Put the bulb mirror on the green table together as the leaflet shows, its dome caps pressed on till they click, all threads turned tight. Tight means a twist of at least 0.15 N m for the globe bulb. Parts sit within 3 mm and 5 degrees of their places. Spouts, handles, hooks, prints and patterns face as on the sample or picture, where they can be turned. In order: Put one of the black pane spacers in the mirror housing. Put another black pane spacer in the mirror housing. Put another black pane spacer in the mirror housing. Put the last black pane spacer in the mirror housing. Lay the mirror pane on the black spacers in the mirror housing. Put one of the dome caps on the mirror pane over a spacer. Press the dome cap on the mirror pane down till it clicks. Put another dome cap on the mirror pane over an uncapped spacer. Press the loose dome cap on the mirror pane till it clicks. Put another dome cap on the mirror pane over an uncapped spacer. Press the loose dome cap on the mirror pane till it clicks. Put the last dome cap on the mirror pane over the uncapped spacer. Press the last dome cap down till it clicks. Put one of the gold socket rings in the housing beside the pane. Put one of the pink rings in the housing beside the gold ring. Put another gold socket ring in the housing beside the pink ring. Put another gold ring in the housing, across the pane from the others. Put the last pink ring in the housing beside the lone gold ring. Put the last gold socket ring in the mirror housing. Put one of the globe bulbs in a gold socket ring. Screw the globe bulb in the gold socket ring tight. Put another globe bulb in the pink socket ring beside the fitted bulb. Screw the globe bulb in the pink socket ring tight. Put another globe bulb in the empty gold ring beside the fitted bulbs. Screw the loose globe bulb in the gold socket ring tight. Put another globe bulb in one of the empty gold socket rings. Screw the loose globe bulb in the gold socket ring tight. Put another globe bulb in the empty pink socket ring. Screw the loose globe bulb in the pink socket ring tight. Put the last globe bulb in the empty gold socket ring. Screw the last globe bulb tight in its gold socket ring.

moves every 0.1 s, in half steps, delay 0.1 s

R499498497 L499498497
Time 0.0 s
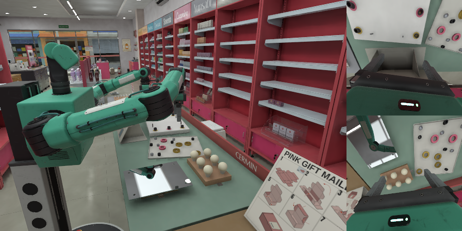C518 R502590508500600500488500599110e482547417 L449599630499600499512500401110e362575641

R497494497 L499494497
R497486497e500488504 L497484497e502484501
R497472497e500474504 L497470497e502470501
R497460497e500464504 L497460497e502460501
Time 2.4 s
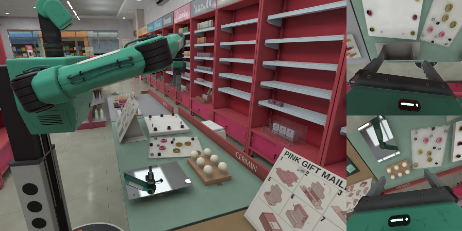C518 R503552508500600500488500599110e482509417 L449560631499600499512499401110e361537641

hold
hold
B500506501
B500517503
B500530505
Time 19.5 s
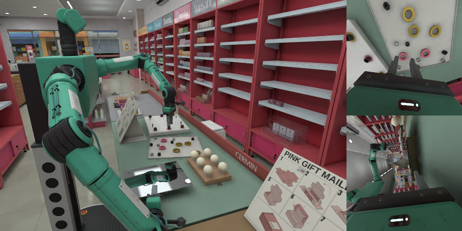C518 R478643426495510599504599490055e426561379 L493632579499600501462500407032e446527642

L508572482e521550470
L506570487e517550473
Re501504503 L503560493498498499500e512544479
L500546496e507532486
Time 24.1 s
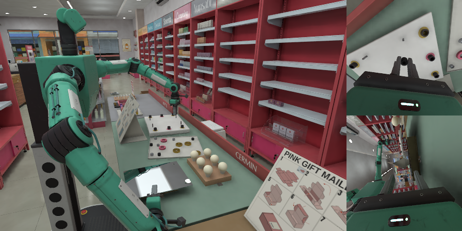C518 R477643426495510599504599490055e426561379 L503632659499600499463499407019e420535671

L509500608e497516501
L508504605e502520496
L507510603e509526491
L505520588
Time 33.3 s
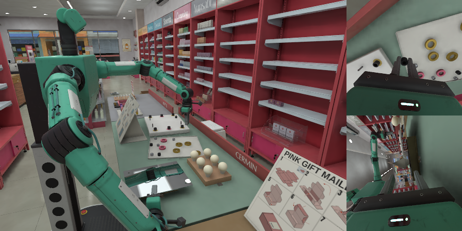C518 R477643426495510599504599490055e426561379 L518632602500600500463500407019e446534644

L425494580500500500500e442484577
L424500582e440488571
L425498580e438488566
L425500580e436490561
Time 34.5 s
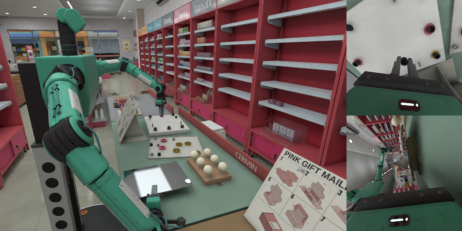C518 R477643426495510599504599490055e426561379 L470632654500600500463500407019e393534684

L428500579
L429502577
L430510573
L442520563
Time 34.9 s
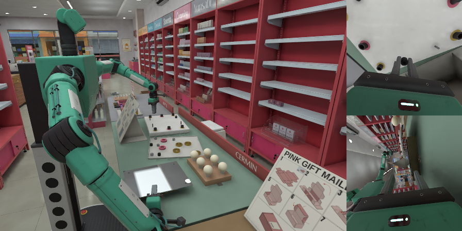C518 R477643426495510599504599490055e426561379 L453634672500600499463499407019e374536688

L455528549
L470534530
L484534515
L495520506
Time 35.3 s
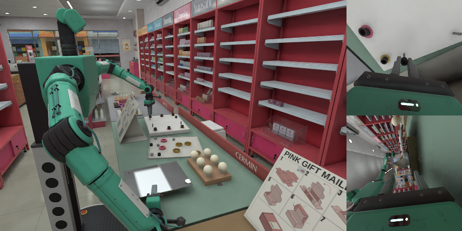C518 R477643426495510599504599490055e426561379 L448640678499600500463499407019e369538689

hold
L498498499
hold
hold
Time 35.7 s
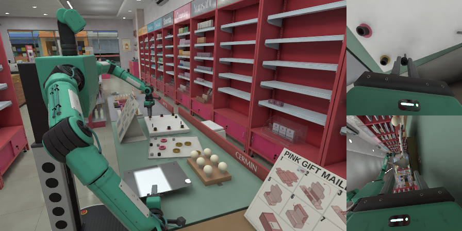C518 R477643426495510599504599490055e426561379 L447641678499600500463500407019e369538689

L497504496
L498512495
L497518496
L496520498
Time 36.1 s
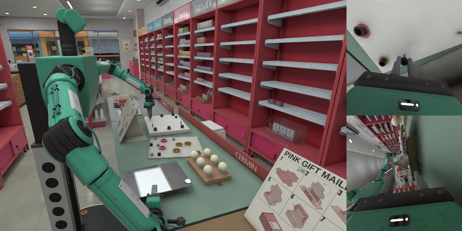C518 R477643426495510599504599490055e426561379 L447644677499600500463500407019e370538689

L498524499
L498528499
L498526499
L498518499
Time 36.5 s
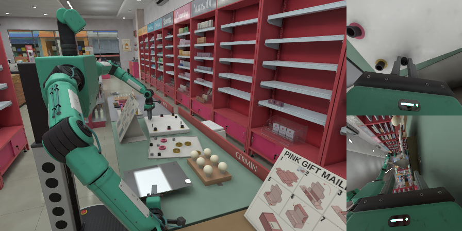C518 R477643426495510599504599490055e426561379 L447650677499600500463500407019e373540688

L497508501
hold
hold
hold
L498500499500500500511
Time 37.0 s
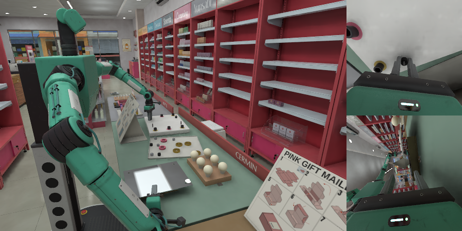C518 R477643426495510599504599490055e426561379 L447651677499600500463500407019e374540688

hold
hold
hold
L499486502
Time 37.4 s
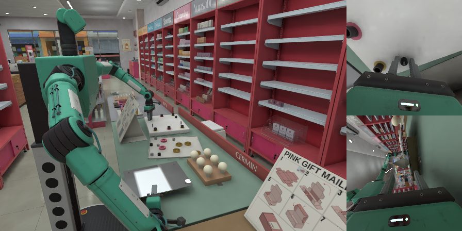C518 R477643426495510599504599490055e426561379 L447651677499600500463500407030e374540688

L499468502
L500446496
L502424486
L512420466501498498500
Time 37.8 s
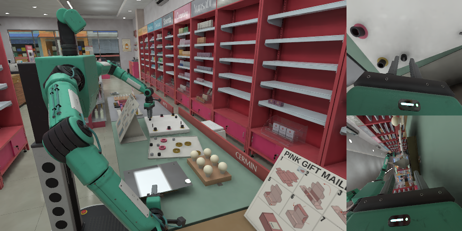C518 R477643426495510599504599490055e426561379 L448640676499600500463500407030e369538689

L524436439500494500500
L535460417500490500500
L541484407500490500500
L541498404500490500500e580494489
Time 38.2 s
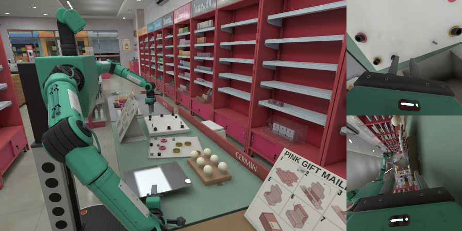C518 R478643426495510599504599490055e426561379 L457631657500600500470500405030e376537688

L539500403500490500500e585492484
L539498403498490499500
L537500402497490501500
L539500403500490500500
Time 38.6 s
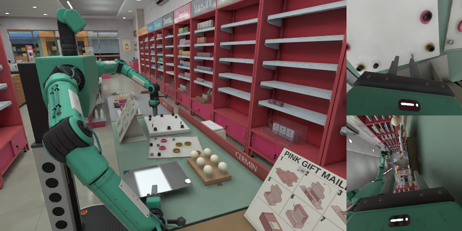C518 R477643426495510599504599490055e426561379 L466631636499600500477500403030e394537684

L541500404500490500500e589504465
L541502404498490499500e590500458
L541500404498490499500
L538500405500490500500
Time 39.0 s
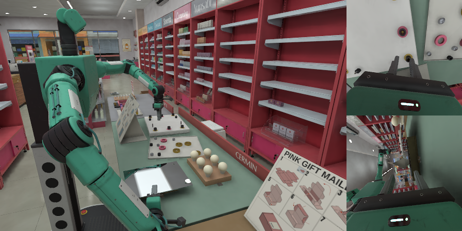C518 R478643426495510599504599490055e426561379 L475631615499600500485500401030e413538675

L539500403500490500500
L534500403498490499500e579508440
L523500400498490499500e573504439
L500500401498488499503
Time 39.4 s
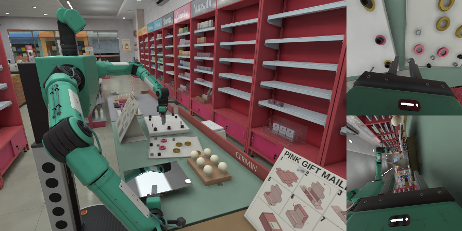C518 R478643426495510599504599490055e426561379 L482632596499600500492500400030e430539663

L472502405498488499500
L445504419500488500500
L426508432500488500500
L423522444498490499500e516520479
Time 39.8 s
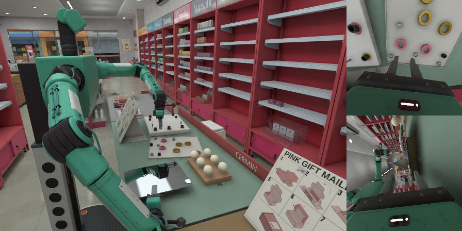C518 R477643426495510599504599490055e426561379 L470634575500600500502500400033e437543655

L432540457498492499500e515530478
L453554469500494500500e515536478
L469562481
L483560490
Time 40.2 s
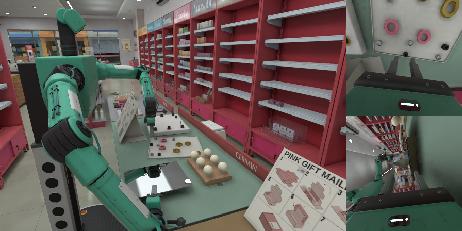C518 R477643426495510599504599490055e426561379 L461644569500600500506500400033e440550650

L491550496498500499500
L496532500
L496512503
hold
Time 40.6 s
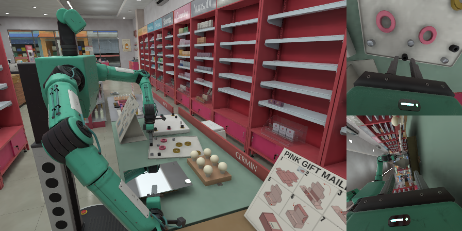C518 R477643426495510599504599490055e426561379 L460652569500600500506500400033e440555649

L497498501
hold
Le511482490
Le526452477
Le534438465
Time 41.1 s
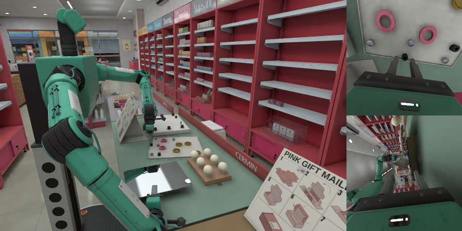C518 R477643426495510599504599490055e426561379 L460652568500600500506500400033e442551647

L497500501e536430462
Le535432453
Re505502503 Le533434449
L496498503e527438451
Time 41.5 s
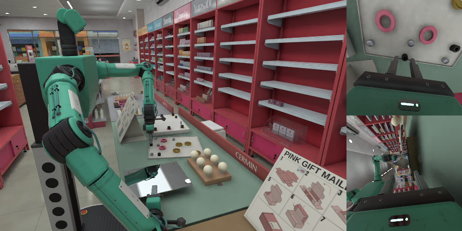C518 R477643426495510599504599490055e426561379 L460652568500600500506500400033e450536638

Le517466464
hold
hold
hold
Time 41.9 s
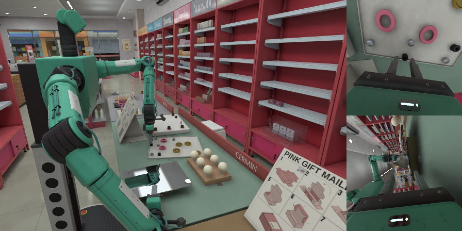C518 R478643426495510599504599490055e426561379 L460652568500600500506500400033e452531634

hold
Re502504505 L503510499e497524505
L506522496e493548514
L504526500e493548514
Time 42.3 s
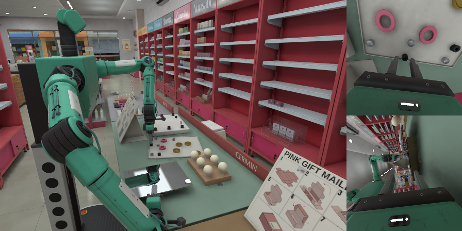C518 R477643426495510599504599490055e426561379 L461654568500600500506500400033e451536635

Re503502504 L499524502500500500500e497538507
L498512499e498524499
hold
hold
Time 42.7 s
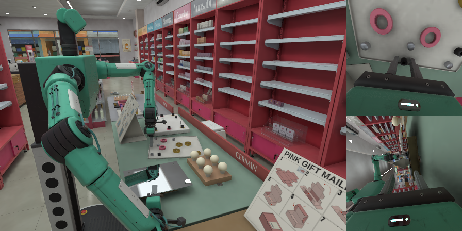C518 R477643426495510599504599490055e426561379 L461658568500600500506500400033e450541636

L498498504500500500494
L498498504
L497498501500500500494
hold
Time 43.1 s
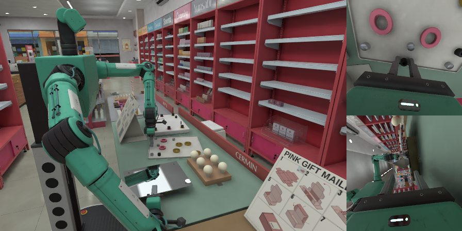C518 R477643426495510599504599490055e426561379 L462658568500600500506500400021e450541636

L497500501500500500494
hold
hold
hold
L498480504498500499494e491502515
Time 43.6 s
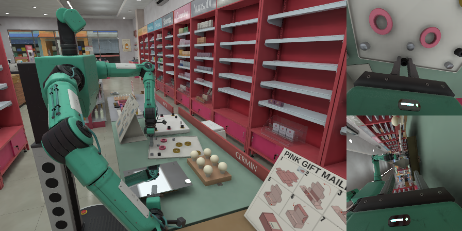C518 R477643426495510599504599490055e426561379 L461658568500600500506500400019e450541636

L498456504e480504533
L504430506e472500545
L510412511e475478539
Re504502502 L527406523e480450533
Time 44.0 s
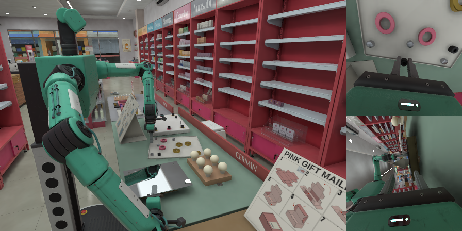C518 R477643426495510599504599490055e426561379 L463644569500600499506499400019e445539645

L544416534
L559444548502500501500
L574472559
L577492571
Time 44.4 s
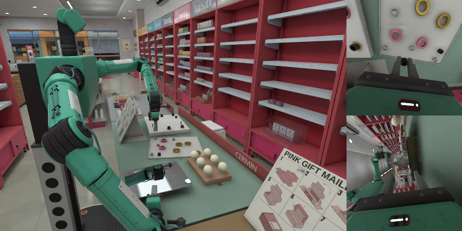C518 R477643426495510599504599490055e426561379 L473632577499600500506500400019e440531651

L574498577e484500519
L567500582e485502517
L560500588e481504522
L549500594e477504525
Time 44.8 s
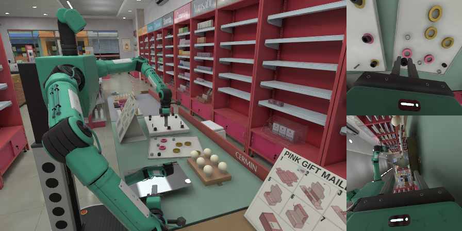C518 R478643426495510599504599490055e426561379 L489632594499600500506500400019e436531657

L545500598
L542500599501500498500
L540500598
L541500596e491510509
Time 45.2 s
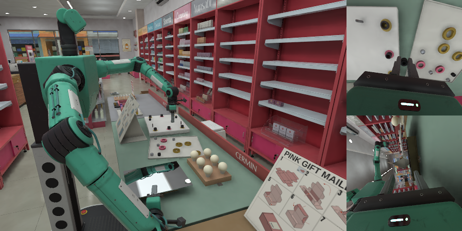C518 R477643426495510599504599490055e426561379 L499632615500600500506500400019e431533662

L540502598
L541504596
L538510593
L532518579
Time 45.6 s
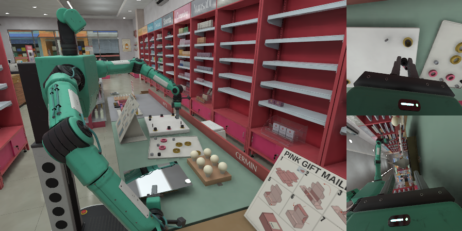C518 R477643426495510599504599490055e426561379 L508633636500600500506500400019e429537663

L524526562
L514534540e517524483
L507534519
L502520505
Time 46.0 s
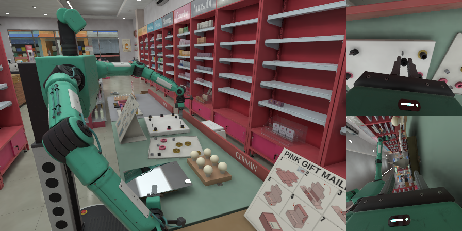C518 R477643426495510599504599490055e426561379 L513640648500600500506500400019e431542661

hold
hold
L496498503
hold
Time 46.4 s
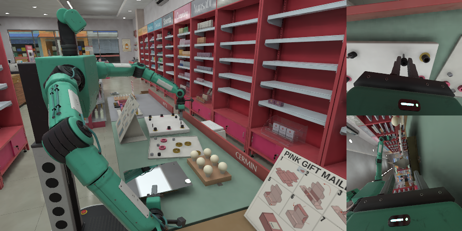C518 R477643426495510599504599490055e426561379 L513641648500600500506500400019e431542661

L499502502
L501508503
L503514504
L502518501
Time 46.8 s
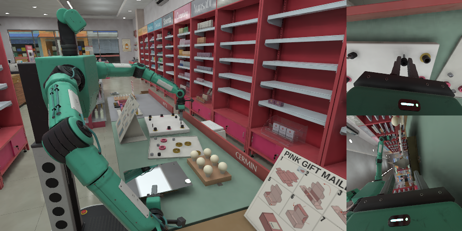C518 R477643426495510599504599490055e426561379 L514643649500600500506500400019e432544660

L500522500
L497526501
L497528501
L497522501
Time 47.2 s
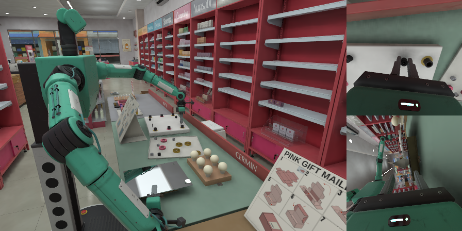C518 R477643426495510599504599490055e426561379 L514648649500600500506500400019e433548658

L497514501
hold
hold
L497502501498500499511
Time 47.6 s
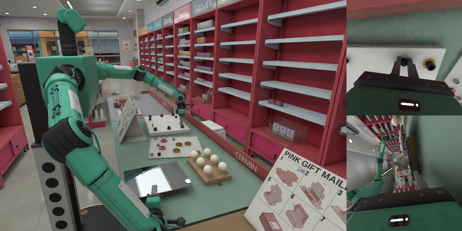C518 R477643426495510599504599490055e426561379 L514650649500600500506500400019e433549658

hold
L496498503500500500500
L497496501
L497486501
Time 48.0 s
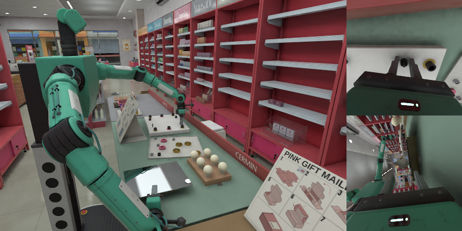C518 R478643426495510599504599490055e426561379 L514651649500600500506500400030e433549658

L497468501
L495442496e496462509
L492420485
L485418462500506500500
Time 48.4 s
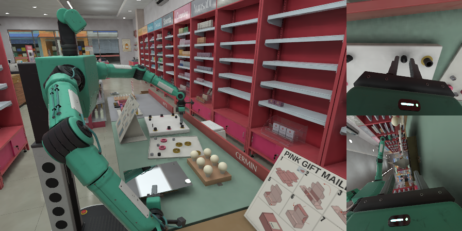C518 R478643426495510599504599490055e426561379 L514642648500600500506500400030e431541661

L472440432500516500500
L465464409500524500500e503470499
Re507502503 L464486402500524500500e512480488
L463498399500524500500e517488483
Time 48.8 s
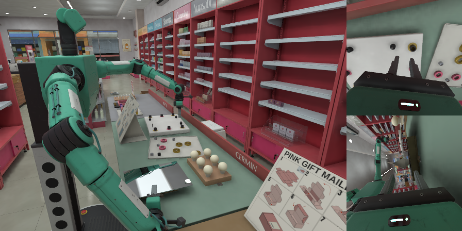C518 R477643426495510599504599490055e426561379 L508631632500600500493500400030e431534662

L462504398499522502500e521494479
L463500399499522502500e525496474
L461502400500522500500e526498472
L461502400498522499500e531500466
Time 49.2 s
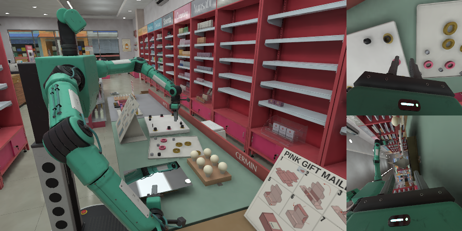C518 R477643426495510599504599490055e426561379 L500632607500600501474501403030e435532657

L462502398498524499500
L462502398500524500500
L462502398499522502500
L463500399499522502500e538500447
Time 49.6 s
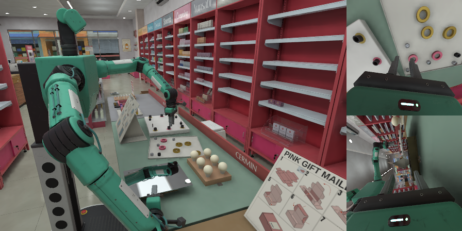C518 R477643426495510599504599490055e426561379 L493632587500600500459500409030e442533649

L463500401500522500500e541500442
Re503504504 L462500398500522500500e538504438
L462502398498522499500e539504432
L461508400498524499503
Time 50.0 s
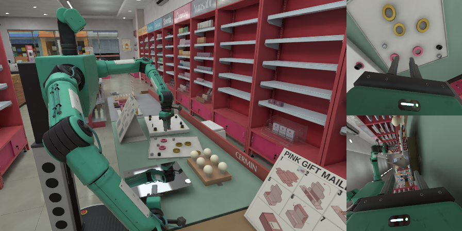C518 R477643426495510599504599490055e426561379 L484633561500600500443500418030e451533635

L464508402498526499500
L466522409500524500500
L470536422500520500500
L477548441500514500500e519540436
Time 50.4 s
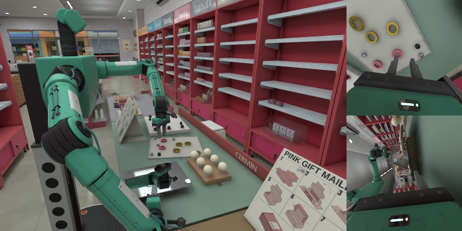C518 R477643426495510599504599490055e426561379 L479637543500600500430500428033e457538620

L484558459e512540450
L490558475e507542461
L492550489499500502500e502542477
L496532498e500524491
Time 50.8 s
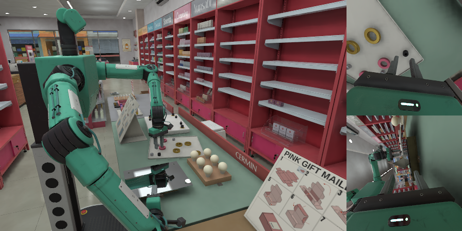C518 R477643426495510599504599490055e426561379 L476649534499600501427500431033e459546612

L499514502
hold
hold
L497498501
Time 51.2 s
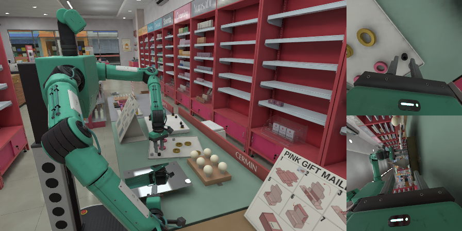C518 R477643426495510599504599490055e426561379 L476652534499600500427500431033e459547611

L497504501
L498516499
L498524499
L500524500
L499518502
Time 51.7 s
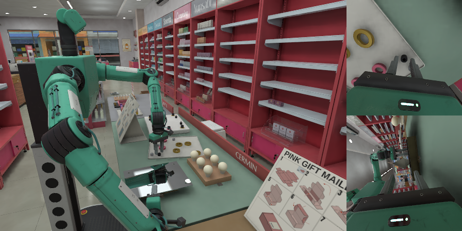C518 R477643426495510599504599490055e426561379 L476656534499600500427500431033e459551610

L497508501
hold
hold
L499498502499500497494
